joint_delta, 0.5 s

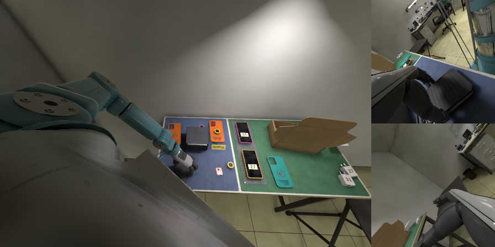R joints -14 32 -12 18 22 86 126, 202 -508 103, 81 57 11, 58 -81 -11, 96, tips 15 -12 123, 21 106 124, 4 106 125. L joints 48 57 -110 97 51 -8 -9, 275 236 24, 1 5 -100, -36 93 4, 71, tips 15 -2 124, 21 -88 126, 4 -89 125. Torso joints 478. Base. Head 42 52. Camera 80 50 728, 46 41 -79, 67 -74 0

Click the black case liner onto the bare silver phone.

R500500500499500500500500 L614461316450569637511485t501485500i499510500m500504500 B500500500
